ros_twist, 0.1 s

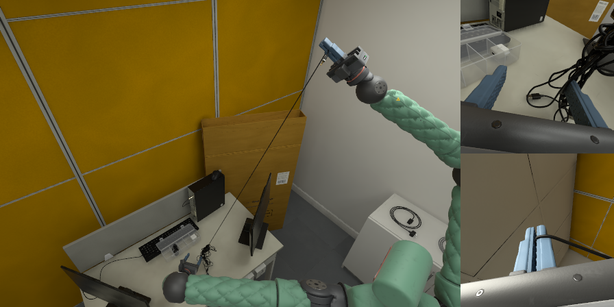R 460 354 1473, 14 80 59, 49 46 -74, 2. L 457 868 125, 95 -15 -29, -14 -99 3, 78. Camera -384 524 1702, 77 11 -63, 14 -99 1

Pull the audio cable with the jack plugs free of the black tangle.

right_twist: {linear: {x: -0.001, y: -0.007, z: 0.001}, angular: {x: 0.00, y: 0.00, z: 0.00}}
right_gripper: {position: 0.000}
left_twist: {linear: {x: 0.000, y: 0.000, z: 0.000}, angular: {x: 0.00, y: 0.00, z: 0.00}}
left_gripper: {position: 0.077}
